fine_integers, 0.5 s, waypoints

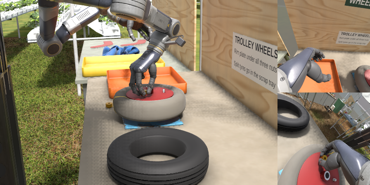R 420 -121 114, 0 0 -100, -88 -47 1, 12, tips 19 35 123, 23 57 123, 7 66 126, -10 42 56, -22 42 51. L 463 293 240, 23 -64 -73, -96 -27 -6, 63, tips 15 -8 124, 21 -86 125, 4 -86 125, -12 -87 122, -28 -89 109. Base. Camera 286 -1257 457, 9 95 -29, 99 -11 -3
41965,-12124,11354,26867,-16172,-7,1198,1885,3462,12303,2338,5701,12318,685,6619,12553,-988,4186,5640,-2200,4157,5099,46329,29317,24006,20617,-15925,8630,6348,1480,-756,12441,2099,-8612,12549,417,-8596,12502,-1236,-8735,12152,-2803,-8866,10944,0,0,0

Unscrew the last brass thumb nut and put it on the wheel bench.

41717,-11627,11654,26910,-16248,-72,23,839,5367,11528,2315,5531,12301,522,5081,11924,-1006,4109,5698,-2172,4177,5074,46243,29473,23970,20671,-15965,8637,6384,1510,-742,12433,2095,-8604,12543,414,-8499,12504,-1240,-8738,12151,-2800,-8866,10954,-42,-3,1
